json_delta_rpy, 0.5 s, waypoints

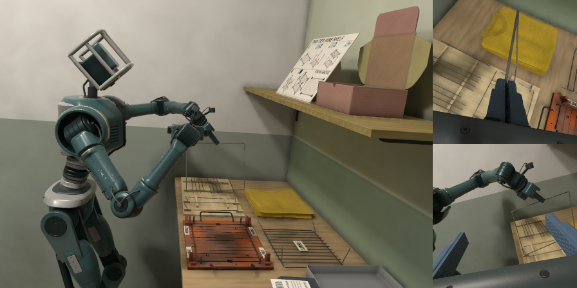R 417 -148 441, -2 100 -9, 100 1 0, 110. L 564 221 325, 64 21 -74, 29 -96 -2, 3. Base. Camera 408 -1504 691, 9 97 -21, 99 -7 9

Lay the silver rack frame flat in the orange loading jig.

{"right": {"position": {"x": 0.0, "y": 0.0, "z": 0.3}}, "left": {"position": {"x": -39.2, "y": -99.6, "z": 8.0}, "rotation": {"roll": -0.2, "pitch": 0.5, "yaw": -33.1}, "grip": 0.00}}
